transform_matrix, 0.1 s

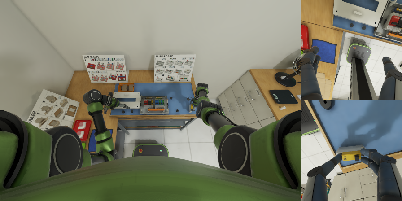R 516 -397 81, 3 -2 -100, 98 -19 4, 43, tips 0 -31 146, 12 29 147, -12 29 147. L 394 246 294, 4 2 -100, 16 -99 -1, 126, tips 0 84 140, 12 -83 141, -12 -83 142. Base. Head 0 63. Camera 97 -1 1027, 45 0 -89, 0 -100 0
right matrix: 0.195 0.980 0.034 0.516 0.981 -0.195 -0.016 -0.397 -0.009 0.036 -0.999 0.081; gripper: 0.043; thumb: 0.000 -0.031 0.146; index: 0.012 0.029 0.147; middle: -0.012 0.029 0.147
left matrix: 0.986 0.162 0.036 0.394 0.161 -0.987 0.017 0.246 0.039 -0.011 -0.999 0.294; gripper: 0.126; thumb: 0.000 0.084 0.140; index: 0.012 -0.083 0.141; middle: -0.012 -0.083 0.142
base: 0.000 0.000 0.000
head: 0.001 1.098

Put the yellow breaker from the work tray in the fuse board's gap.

right matrix: 0.197 0.980 0.033 0.516 0.980 -0.196 -0.015 -0.397 -0.009 0.036 -0.999 0.081; gripper: 0.025; thumb: 0.000 -0.020 0.143; index: 0.012 0.022 0.145; middle: -0.012 0.022 0.145
left matrix: 0.986 0.162 0.037 0.394 0.161 -0.987 0.016 0.246 0.039 -0.010 -0.999 0.294; middle: -0.012 -0.083 0.141
head: 0.002 1.097
